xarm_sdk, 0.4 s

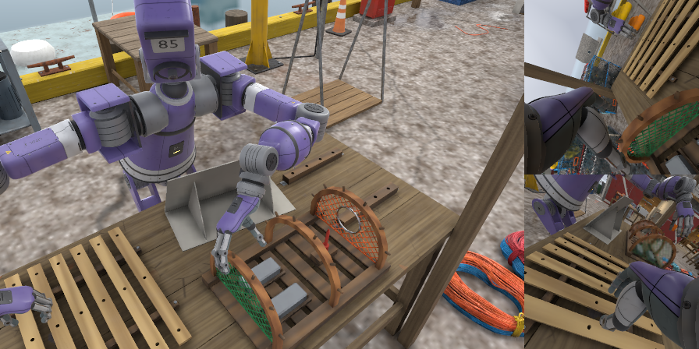R 306 -548 121, -7 1 -100, 14 99 0, 45, tips 14 17 124, 21 77 125, 4 77 125, -12 78 122. L 553 -103 258, 48 -3 -87, 0 100 -3, 96, tips 15 12 123, 21 -104 125, 4 -106 125, -13 -107 122. Base. Camera 1006 -425 962, -59 49 -64, 62 78 2
right.set_servo_cartesian([305.8, -548.0, 120.8, 179.7, -4.3, 172.1])
right.set_gripper_position(394)
right.move_thumb(14.4, 17.2, 124.1)
right.move_index(21.0, 76.8, 125.2)
right.move_middle(4.1, 76.7, 125.1)
right.move_ring(-12.4, 77.7, 121.7)
left.set_servo_cartesian([553.1, -103.2, 258.2, -178.2, 28.9, -179.2])
left.set_gripper_position(850)
left.move_thumb(14.7, 12.4, 122.7)
left.move_index(20.5, -104.0, 124.8)
left.move_middle(4.2, -106.2, 125.5)
left.move_ring(-12.6, -107.0, 121.5)
base.move(0.0, 0.0, 0.0)

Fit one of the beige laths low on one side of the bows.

right.set_servo_cartesian([299.1, -570.0, 55.8, 179.9, -5.8, 179.9])
right.set_gripper_position(397)
right.move_thumb(14.5, 17.0, 124.1)
right.move_index(20.9, 77.1, 125.4)
right.move_middle(4.1, 76.9, 125.2)
right.move_ring(-12.4, 77.5, 121.7)
left.set_servo_cartesian([553.1, -103.3, 258.1, -178.2, 28.9, -179.2])
left.move_thumb(14.8, 12.6, 122.7)
left.move_index(20.6, -105.8, 124.0)
left.move_middle(4.1, -105.9, 125.3)
left.move_ring(-12.6, -107.2, 121.4)
base.move(0.0, 0.1, 0.0)
